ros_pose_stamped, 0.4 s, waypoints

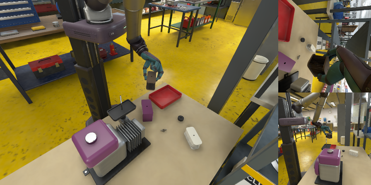R 400 -66 261, 25 -69 -68, 94 34 0, 39, tips 15 17 124, 24 71 125, 6 71 125, -10 43 56, -22 41 51. Base. Camera 589 -616 674, -32 67 -67, 90 44 1
pose: {position: {x: 0.3997, y: -0.0664, z: 0.2606}, orientation: {x: 0.526, y: 0.751, z: -0.230, w: 0.326}}
gripper: {position: 0.0385}
thumb: {thumb_x: 0.0150, thumb_y: 0.0171, thumb_z: 0.1244}
index: {index_x: 0.0241, index_y: 0.0705, index_z: 0.1253}
middle: {middle_x: 0.0058, middle_y: 0.0708, middle_z: 0.1253}
ring: {ring_x: -0.0101, ring_y: 0.0434, ring_z: 0.0557}
little: {little_x: -0.0217, little_y: 0.0410, little_z: 0.0508}
base: {forward: 0.0000, left: 0.0000, turn_left: 0.000}

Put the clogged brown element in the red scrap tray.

pose: {position: {x: 0.4274, y: 0.0294, z: 0.1825}, orientation: {x: 0.335, y: 0.854, z: -0.145, w: 0.370}}
gripper: {position: 0.0241}
thumb: {thumb_x: 0.0166, thumb_y: 0.0398, thumb_z: 0.1195}
index: {index_x: 0.0226, index_y: 0.0583, index_z: 0.1225}
middle: {middle_x: 0.0061, middle_y: 0.0599, middle_z: 0.1213}
ring: {ring_x: -0.0103, ring_y: 0.0428, ring_z: 0.0557}
little: {little_x: -0.0210, little_y: 0.0405, little_z: 0.0513}
base: {forward: 0.0000, left: 0.0001, turn_left: 0.000}
